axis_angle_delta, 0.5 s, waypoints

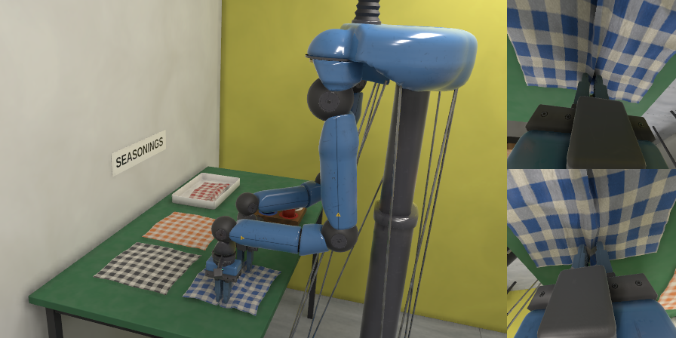R 335 38 813, 0 0 -100, 100 -1 0, 20. L 339 238 813, 0 0 -100, -100 1 0, 12. Base. Camera -72 1362 1614, 27 -91 -31, -95 -30 4

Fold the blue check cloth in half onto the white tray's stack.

right position: 0.1 0.0 0.0; rotation: -0.72 -0.68 -0.12 0.1; gripper: 1.9
left position: 0.2 0.0 0.0; rotation: 0.53 -0.85 -0.01 0.3; gripper: 2.1
base: 0.0 0.0 0.0
